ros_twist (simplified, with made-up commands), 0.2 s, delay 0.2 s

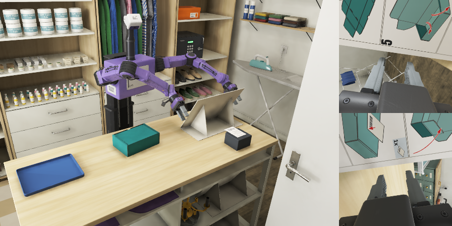R 574 15 135, 81 -13 -57, 57 -9 82, 40. L 652 501 133, 81 -13 -57, -57 9 -82, 40. Base. Camera 1608 -1186 923, -63 64 -44, 70 71 4

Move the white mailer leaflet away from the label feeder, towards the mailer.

right_twist: {linear: {x: 0.013, y: 0.046, z: -0.004}, angular: {x: 0.00, y: 0.00, z: 0.00}}
right_gripper: {position: 0.040}
left_twist: {linear: {x: -0.004, y: -0.044, z: -0.002}, angular: {x: 0.00, y: 0.00, z: 0.00}}
left_gripper: {position: 0.040}
cmd_vel: {linear: {x: 0.000, y: 0.000}, angular: {z: 0.00}}
